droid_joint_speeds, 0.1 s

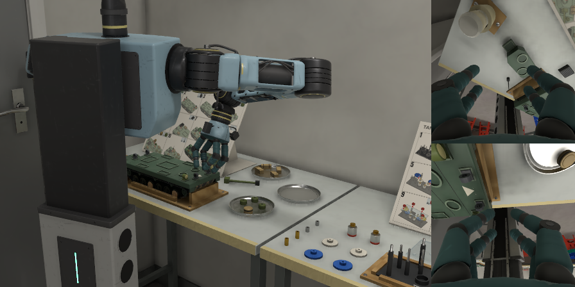R joints 82 58 -105 128 -81 75 -1, 260 -146 909, -40 15 -90, -37 -93 1, 22, tips 18 -20 131, 19 19 131, -19 19 131, -19 -19 131. L joints 72 50 -81 77 -90 92 -41, 493 299 910, -23 -9 -97, 38 -93 0, 70, tips 19 43 131, 19 -43 131, -19 -43 131, -19 42 131. Torso joints 736. Base. Camera -1081 -774 1449, 87 39 -30, 41 -91 0

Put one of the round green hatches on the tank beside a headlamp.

[-0.17, 0.70, -0.04, -0.41, 0.00, -0.02, -0.84, 0.81, 0.000, 0.000, 0.000, 0.000, 0.000, 0.000, 0.000, 0.000, 0.000, 0.000, 0.000, 0.000, 0.00, -0.01, 0.00, -0.01, 0.00, 0.00, 0.00, 0.37, 0.000, 0.000, 0.000, 0.000, 0.000, 0.000, 0.000, 0.000, 0.000, 0.000, 0.000, 0.000, 0.000, 0.000, 0.000, 0.00]
